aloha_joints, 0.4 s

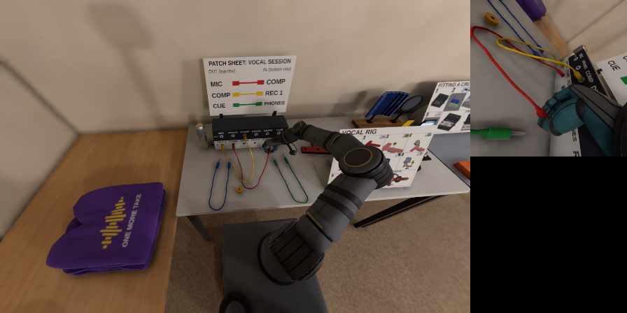R joints 59 58 53 89 -7 43 -91, 535 -77 56, 13 -5 -99, 37 93 0, 10, tips 13 30 103, 18 52 105, 3 52 105. Torso joints 575. Base. Head -5 52. Camera 15 152 700, 61 -5 -79, -9 -100 0
[1.029, 1.006, 0.926, 1.550, -0.128, 0.746, -1.592, 0.12, 0.013, 0.030, 0.103, 0.018, 0.052, 0.105, 0.003, 0.052, 0.105, 0.575, 0.000, 0.000, 0.000, -0.085, 0.909]

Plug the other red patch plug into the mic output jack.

[1.043, 0.987, 0.946, 1.555, -0.122, 0.760, -1.600, 0.00, 0.014, 0.041, 0.099, 0.018, 0.043, 0.102, 0.004, 0.048, 0.103, 0.575, 0.000, 0.000, 0.000, -0.085, 0.909]
